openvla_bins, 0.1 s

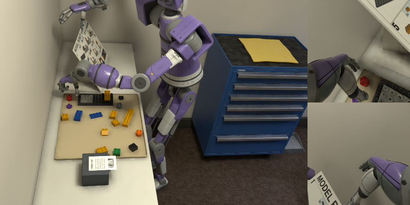R -439 -421 1722, -44 80 40, -77 -11 -63, 96, tips 15 -12 123, 21 106 124, 4 106 125, -13 107 122. L -454 -57 1727, -10 78 62, 90 33 -27, 72, tips 15 -3 124, 24 -90 125, 7 -90 126, -10 -40 66. Base. Camera 1990, 11 -78 -62

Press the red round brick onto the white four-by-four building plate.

128 128 128 128 128 128 255 128 128 128 128 128 128 128 128 128 128 128 128 128 129 128 128 127 128 189 128 128 128 128 128 128 128 128 128 128 128 128 128 128 128
